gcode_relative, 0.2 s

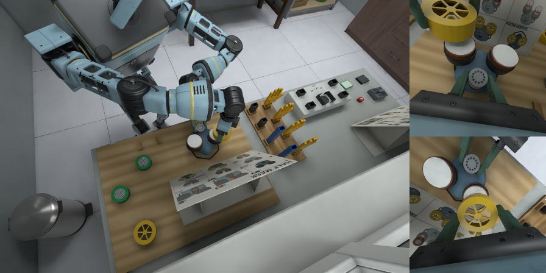R 626 39 149, 1 0 -100, -38 92 0, 82. L 525 10 78, 69 -33 -65, -42 -91 1, 42. Base. Camera 780 -317 839, -24 36 -90, 72 69 8

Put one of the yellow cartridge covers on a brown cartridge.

T1 G91 G1 X-4.5 Y-2.3 Z-4.1 A0.0 B0.0 C0.0 S71.9
T2 G91 G1 X0.0 Y0.0 Z0.0 A0.0 B0.0 C0.0 S31.7
